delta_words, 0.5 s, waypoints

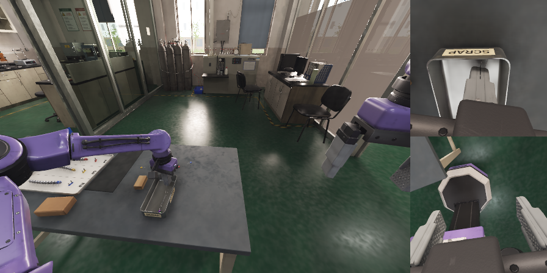R 273 189 175, 0 100 0, 96 0 -27, 94. L -159 496 417, 0 100 0, 95 0 -31, 0. Base. Camera 532, 0 54 84, 100 0 0

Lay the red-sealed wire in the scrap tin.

R right 0 L down 16 tipaway 0 open 14 B500500500
